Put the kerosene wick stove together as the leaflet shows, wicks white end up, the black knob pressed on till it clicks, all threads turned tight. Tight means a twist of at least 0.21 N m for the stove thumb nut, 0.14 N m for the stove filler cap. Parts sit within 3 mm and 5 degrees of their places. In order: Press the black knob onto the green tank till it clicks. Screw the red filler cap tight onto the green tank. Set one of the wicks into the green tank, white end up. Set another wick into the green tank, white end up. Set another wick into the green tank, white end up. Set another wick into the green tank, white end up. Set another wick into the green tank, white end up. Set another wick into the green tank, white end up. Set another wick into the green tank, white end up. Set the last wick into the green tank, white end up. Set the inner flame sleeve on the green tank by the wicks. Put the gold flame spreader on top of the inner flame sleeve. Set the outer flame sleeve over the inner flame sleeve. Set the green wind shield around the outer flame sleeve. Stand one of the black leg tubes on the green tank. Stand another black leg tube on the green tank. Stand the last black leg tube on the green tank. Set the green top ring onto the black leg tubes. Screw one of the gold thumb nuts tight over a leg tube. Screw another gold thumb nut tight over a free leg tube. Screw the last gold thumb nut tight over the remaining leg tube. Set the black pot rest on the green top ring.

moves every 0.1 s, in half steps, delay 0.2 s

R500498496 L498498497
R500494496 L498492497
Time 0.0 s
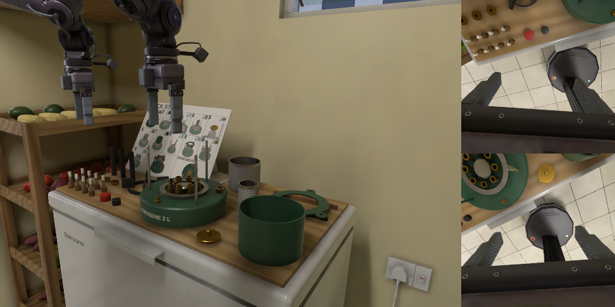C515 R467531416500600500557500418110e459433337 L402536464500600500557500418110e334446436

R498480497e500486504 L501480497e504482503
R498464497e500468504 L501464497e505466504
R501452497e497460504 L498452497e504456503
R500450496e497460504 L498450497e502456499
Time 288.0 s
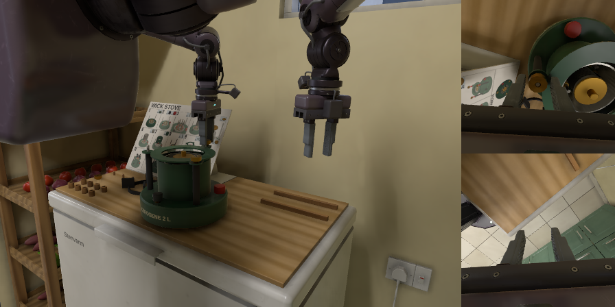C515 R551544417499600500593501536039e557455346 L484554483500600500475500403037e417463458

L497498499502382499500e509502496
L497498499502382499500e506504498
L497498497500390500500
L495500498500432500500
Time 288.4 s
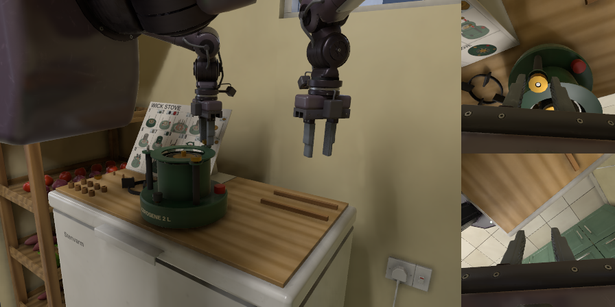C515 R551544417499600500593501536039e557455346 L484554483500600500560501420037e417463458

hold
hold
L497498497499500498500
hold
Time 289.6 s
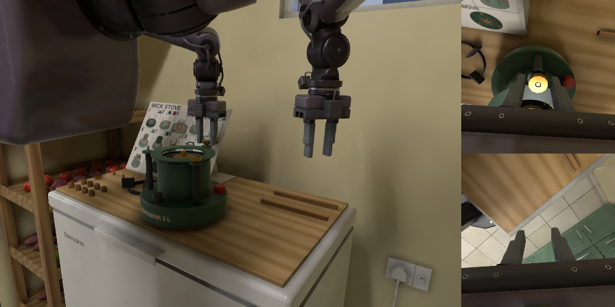C515 R551544417499600500593501536039e557455346 L484554483499600500583500444031e417464458

L497498497500616500500
L497498497500616500500
L497498497500616500500
L497498497500616500500
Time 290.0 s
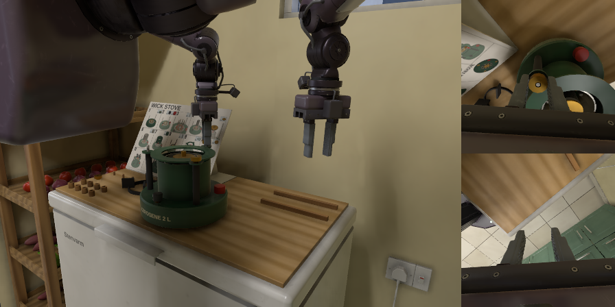C515 R551544417499600500593501536039e557455346 L484554483499600500523500403027e418458456

L497498497500616500500e507498495
L497498497498618501500e506510500
L497498497498616501500e508510499
L497498497500616500500e509504496
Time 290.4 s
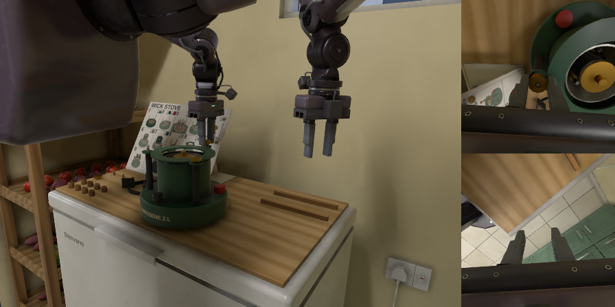C515 R551545417499600500593501536039e557455346 L484554483500600500431500428027e419454455

L497498497500616500500e509504496
L497498497498616501500e509506496
L497498497498618501500e509506496
L497498497500618500500e510508498
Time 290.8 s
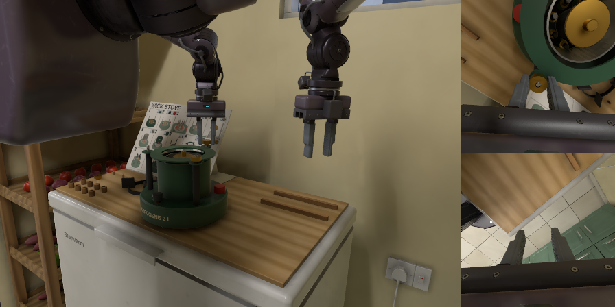C515 R551545417499600500593501536039e557455346 L484554483500600500400500497027e419454455

L495498498500616500500e508506499
L495498498500616500500e507504497
L495498498500616500500e509504496
L495498498500616500500e509504496
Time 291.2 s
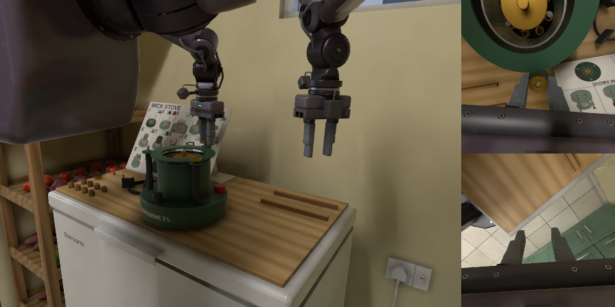C515 R551544417499600500593501536039e557455346 L484554483500600500444500583027e419454455

L495498498500616500500e509504496
L495498498500616500500e509504496
L495498498500618500500e508508499
L495498498500618500500
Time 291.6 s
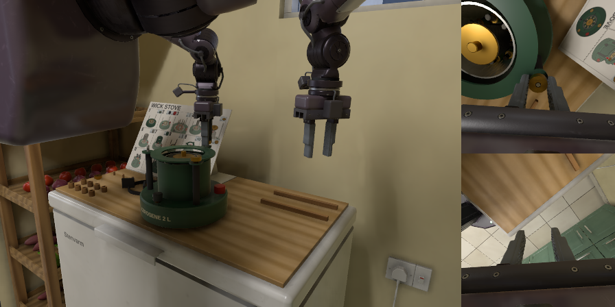C515 R551545417499600500593501536039e557455346 L484555483500600500529500596027e419454454

L495498498500608500500
L495498498500566500500
L495498498500524500500
hold
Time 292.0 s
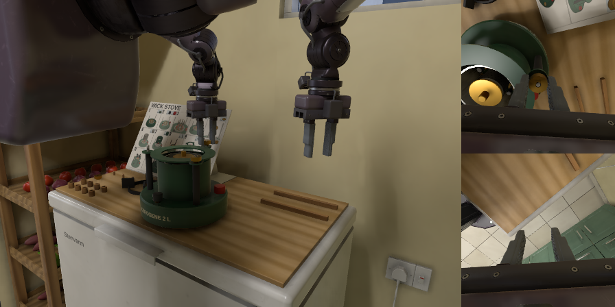C515 R551544417499600500593501536039e557455346 L484555483500600500590500544027e420452453

hold
L495498498500498500510
L495498498500496500500
hold
L495498498500488500500
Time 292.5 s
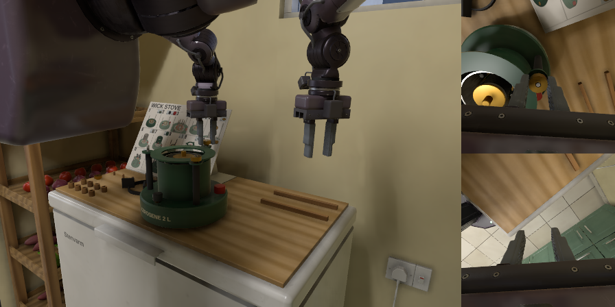C515 R551545417499600500593501536039e557455346 L484555483500600500592500540027e420451453

L497498497500448500500e500528511
L497498499500406500500
L496498500500386500500
L496498500500382500500
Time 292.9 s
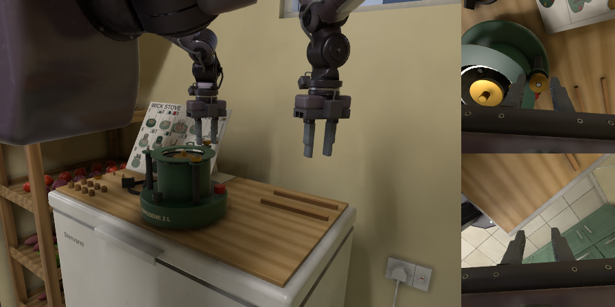C515 R551544417499600500593501536039e557455346 L484554483500600500583500556037e419453454

L497500499500382500500
L497500499500384500500
L497498497500384500500
L495498498502382499500e503514501
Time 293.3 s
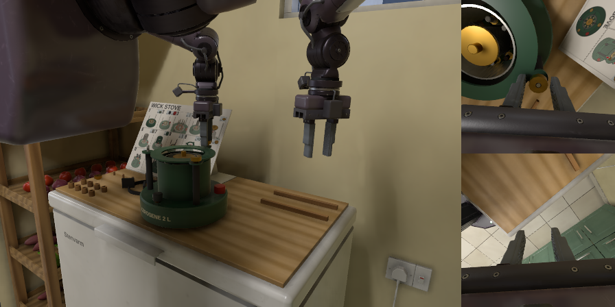C515 R551545417499600500593501536039e557455346 L484554483500600500509500600037e417460457

L495498498500382500500e506504498
L495498498500384500500e509502496
L497498499500384500500e511502496
L497500499500384500500e511504496
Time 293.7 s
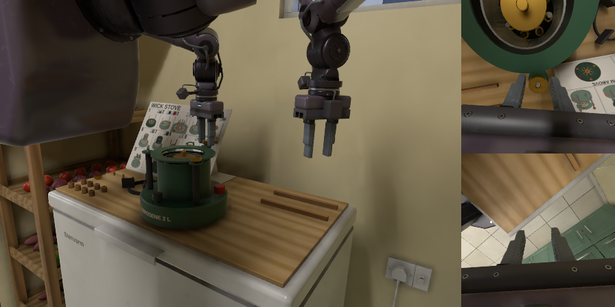C515 R551544417499600500593501536039e557455346 L484554483500600500428500569037e416463458

L497500497500382500500e507504497
L497500497500382500500e509504496
L495498498500382500500e509502496
L495498498500382500500
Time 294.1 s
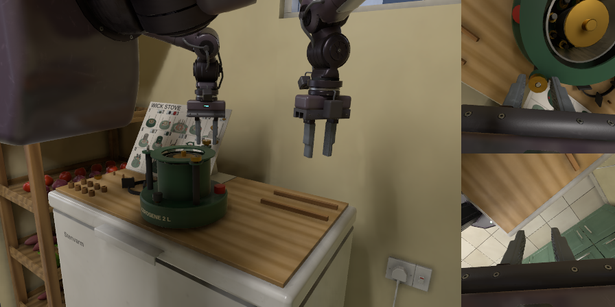C515 R551545417499600500593501536039e557455346 L484554483500600500401500487037e417463458

L497498499500384500500e507506497
L496500500500384500500e510496494
L497496499502382499500e511500496
L497498497500382500500e507504497
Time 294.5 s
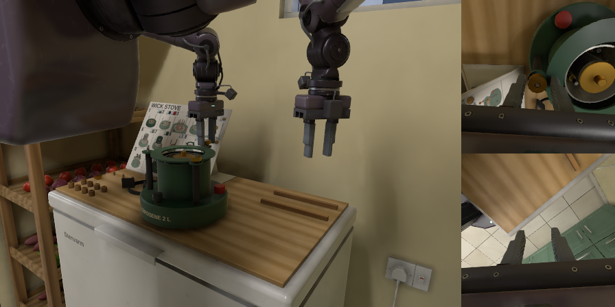C515 R551544417499600500593501536039e557455346 L484554483500600500439500420037e417464458

L495498498500382500500e509504496
L495500498500382500500e507504497
L497498497500384500500
L495498498500392500500e504516500
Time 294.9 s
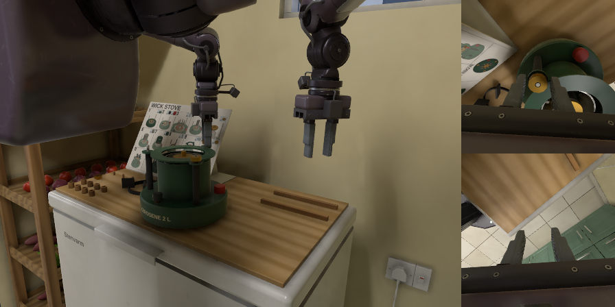C515 R551545417499600500593501536039e557455346 L484554483500600500535500406037e417463458

L496500500500432500500
L497498499500476500500
hold
hold
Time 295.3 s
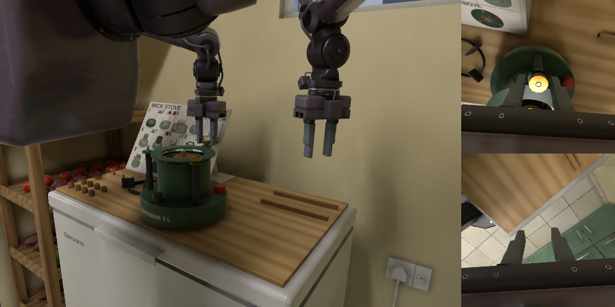C515 R551545417499600500593501536039e557455346 L484554483499600500587500451037e417465459

L496498500500502500477
L496498500500510500500
L497500497500548500500
L497500497499588498500
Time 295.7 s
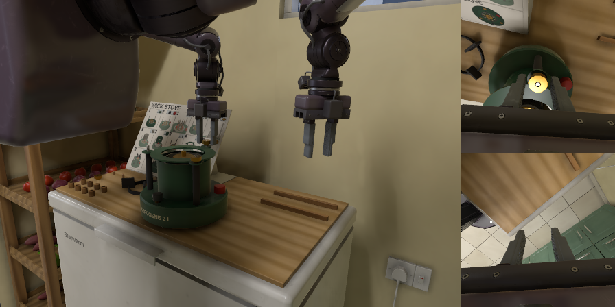C515 R551544417499600500593501536039e557455346 L484554483499600500589501455037e417465459

L495498498499604498500
L497498499500608500500e513476489
L497498499500610500500
L497498499499608498500
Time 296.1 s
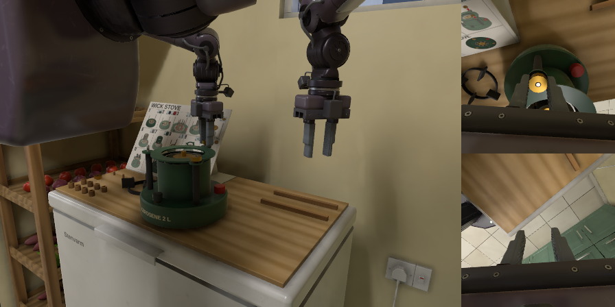C515 R551544417499600500593501536039e557455346 L484555483500600500560500420025e417463458

R497498499 L497498499500608500500
L497498497500608500500
L497498497500608500500e509496494
L497498497500608500500e506510500
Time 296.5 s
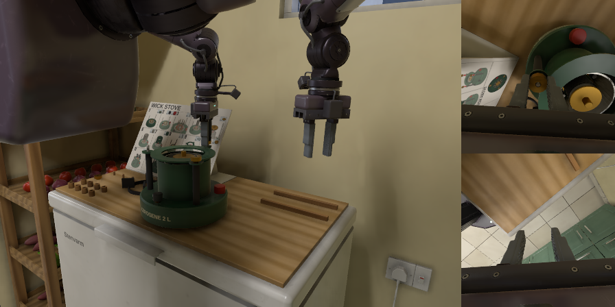C515 R551544417499600500593501536039e557455346 L484555483499600500472500404025e419457456

L497498497498608501500e504508499
L497498497498608501500e507502495
L496498495498608501500e509504496
L496498495498610501500e507504497
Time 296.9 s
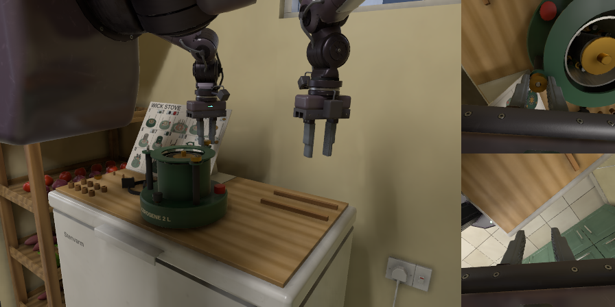C515 R551544417499600500593501536039e557455346 L484555483500600500415500447025e419456455

L496498495498610501500e507506497
L496498495498608501500e509506496
L496498495498608501500e511504496
L494498496501608502500e509504496
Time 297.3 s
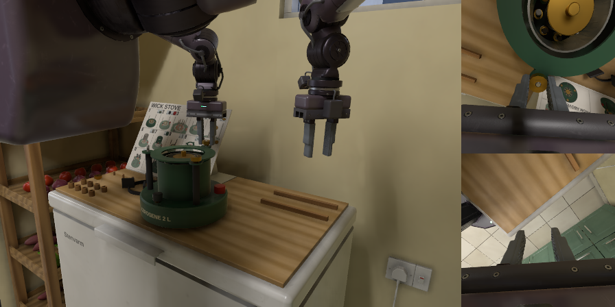C515 R551544417499600500593501536039e557455346 L484555483500600500404500527025e419455455

L494498496501608502500e510510498
L494498496499608503500e509508496
L494498496498608501500e511504496
L495498498500610500500e507504497
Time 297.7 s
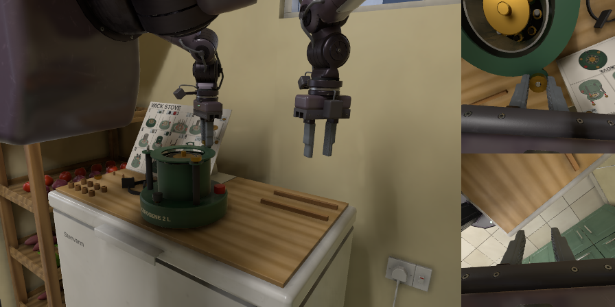C515 R551544417499600500593501536039e557455346 L485555483500600500464500593025e419455455

L495498498500608500500e507504497
L495498498501608502500e511506496
L495498498501608502500
L495498498500602500500
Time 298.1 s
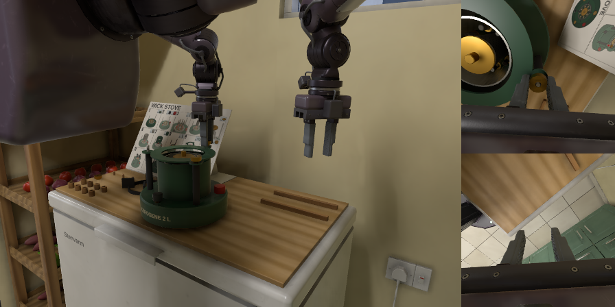C515 R551544417499600500593501536039e557455346 L485555483500600500545500589025e419455455

L495498498500564500500
hold
hold
hold
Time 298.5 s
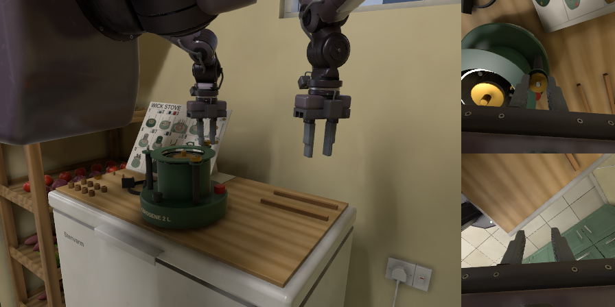C515 R551544417499600500593501536039e557455346 L484555483500600500591500541025e420452454

L496498500500498500512
hold
L496498500500498500500
L496498500500488500500
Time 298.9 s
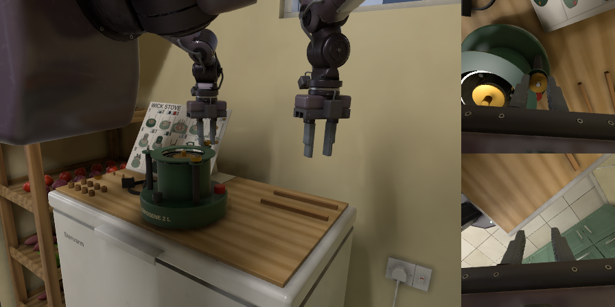C515 R551544417499600500593501536039e557455346 L484555483500600500592500540025e420452454

L497498497500448500500
L497498499500406500500
L496500500500386500500
L496500500500382500500
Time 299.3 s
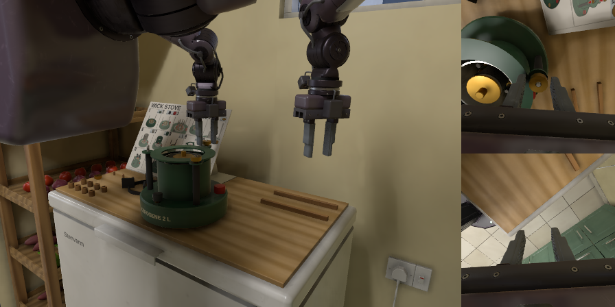C515 R551544417499600500593501536039e557455346 L484555483500600500577500564037e420453454

L497498497500382500500
L495498498500384500500
L495500498500384500500
L497500497502382499500e504514500
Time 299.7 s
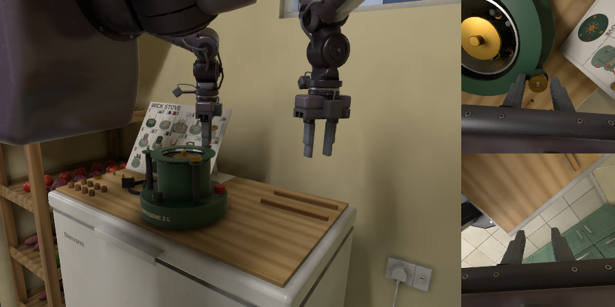C515 R551544417499600500593501536039e557455346 L484555483500600500498500600037e418460457

L497498497502382499500e509502496
L497498499500384500500e509504496
L497498499500384500500e507506497
L495498498500382500500e509502496
